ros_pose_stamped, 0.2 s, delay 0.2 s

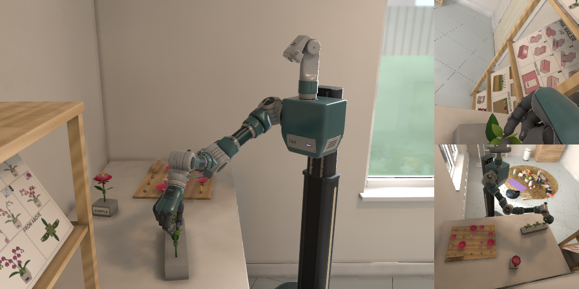R 725 -6 134, -2 8 -100, 94 35 1, 0, tips 17 35 106, 19 55 108, 7 45 64, -10 42 57, -22 41 52. Base. Camera 1376 856 727, -67 -69 -28, -72 69 0
pose: {position: {x: 0.7254, y: -0.0058, z: 0.1344}, orientation: {x: -0.569, y: -0.821, z: -0.027, w: 0.029}}
gripper: {position: 0.0001}
thumb: {thumb_x: 0.0174, thumb_y: 0.0350, thumb_z: 0.1058}
index: {index_x: 0.0186, index_y: 0.0554, index_z: 0.1080}
middle: {middle_x: 0.0068, middle_y: 0.0448, middle_z: 0.0645}
ring: {ring_x: -0.0098, ring_y: 0.0419, ring_z: 0.0570}
little: {little_x: -0.0217, little_y: 0.0414, little_z: 0.0518}
base: {forward: 0.0000, left: 0.0000, turn_left: 0.000}

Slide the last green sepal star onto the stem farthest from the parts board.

pose: {position: {x: 0.7254, y: -0.0059, z: 0.1345}, orientation: {x: -0.569, y: -0.821, z: -0.027, w: 0.029}}
gripper: {position: 0.0044}
thumb: {thumb_x: 0.0173, thumb_y: 0.0306, thumb_z: 0.1062}
index: {index_x: 0.0181, index_y: 0.0608, index_z: 0.1077}
middle: {middle_x: 0.0068, middle_y: 0.0443, middle_z: 0.0666}
ring: {ring_x: -0.0098, ring_y: 0.0415, ring_z: 0.0579}
little: {little_x: -0.0215, little_y: 0.0409, little_z: 0.0529}
